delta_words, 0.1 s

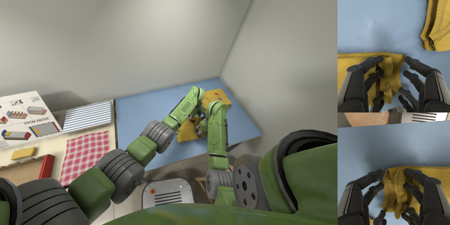R 222 725 330, -2 100 -1, -97 -2 -24, 46, tips 18 -31 147, 18 31 147, -18 31 146, -18 -31 147. L 194 717 439, 22 97 6, 94 -23 24, 46, tips 19 31 147, 18 -31 147, -18 -31 147, -18 31 147. Base. Head -8 56. Camera 1536, 0 83 56, 100 0 0

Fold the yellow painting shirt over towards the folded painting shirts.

R right 7 away 2 tipaway 0 close 1t500500500i500500500m500500500r500500500 L right 8 away 1 tipright 1 close 1t500500500i500500500r500500500 E499500
